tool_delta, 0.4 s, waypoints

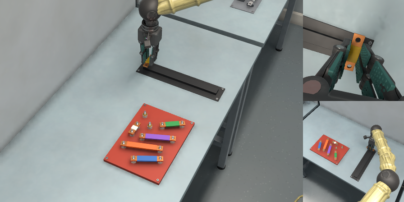R 27 1213 1415, 1 100 0, -91 0 41, 21. Base. Camera 1289, 2 72 70, 100 -3 0

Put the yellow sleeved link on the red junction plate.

R633442491500499457491 B500500500
